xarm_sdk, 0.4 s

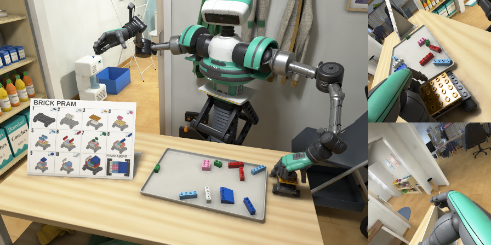R 568 -209 436, 65 68 -34, 71 -70 -3, 96, tips 15 -12 123, 21 106 124, 4 106 125, -13 107 122, -28 104 102. L 355 540 50, -7 -4 -100, -47 88 0, 71, tips 16 11 123, 15 -105 124, 6 -43 74, -10 -41 66, -21 -39 59. Camera 1230 801 732, -65 -58 -48, -67 74 2
right.set_servo_cartesian([568.4, -209.2, 436.5, -174.5, -69.9, 40.4])
right.set_gripper_position(850)
right.move_thumb(15.0, -12.0, 123.1)
right.move_index(21.1, 105.6, 124.2)
right.move_middle(4.0, 106.3, 125.3)
right.move_ring(-12.5, 106.7, 121.6)
right.move_little(-28.1, 104.4, 102.2)
left.set_servo_cartesian([355.2, 539.6, 49.9, -179.8, -4.3, -152.2])
left.set_gripper_position(625)
left.move_thumb(15.7, 11.3, 123.1)
left.move_index(15.1, -105.2, 123.8)
left.move_middle(6.3, -43.3, 74.1)
left.move_ring(-9.7, -40.8, 65.6)
left.move_little(-21.4, -39.0, 59.5)

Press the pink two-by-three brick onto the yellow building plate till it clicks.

right.set_servo_cartesian([569.0, -208.7, 435.9, -174.4, -69.8, 40.3])
left.set_servo_cartesian([355.6, 540.1, 57.2, -179.7, -4.4, -152.1])
left.set_gripper_position(492)
left.move_thumb(15.4, -0.2, 124.9)
left.move_index(15.1, -92.7, 125.8)
left.move_middle(6.3, -43.4, 73.9)
left.move_ring(-9.7, -39.8, 66.1)
left.move_little(-21.1, -39.5, 58.9)
